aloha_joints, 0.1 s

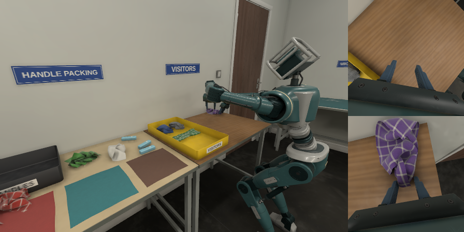R joints 79 29 -81 56 -111 65 27, 691 -234 806, 42 3 -91, 5 -100 -1, 42. L joints 109 45 -100 95 -71 71 -13, 520 155 960, 18 -33 -93, -87 -49 0, 50. Torso joints 286. Base. Camera -278 1157 1287, 75 -58 -30, -62 -79 -2
[1.903, 0.794, -1.742, 1.657, -1.248, 1.242, -0.221, 0.46, 1.373, 0.498, -1.405, 0.985, -1.943, 1.134, 0.474, 0.38, 0.286, 0.000, 0.000, 0.000]

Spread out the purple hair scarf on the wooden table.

[1.903, 0.794, -1.742, 1.657, -1.248, 1.242, -0.222, 0.46, 1.373, 0.498, -1.405, 0.985, -1.943, 1.134, 0.474, 0.01, 0.286, 0.000, 0.000, 0.000]
